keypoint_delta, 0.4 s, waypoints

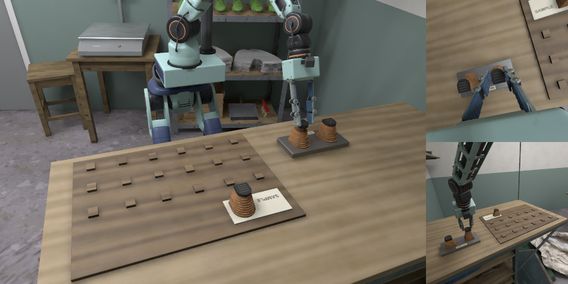R 297 475 846, 14 91 -40, -94 0 -33, 35. Base. Camera 1407, 1 56 83, 100 -2 0

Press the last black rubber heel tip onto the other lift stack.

R502504502495500499507500503
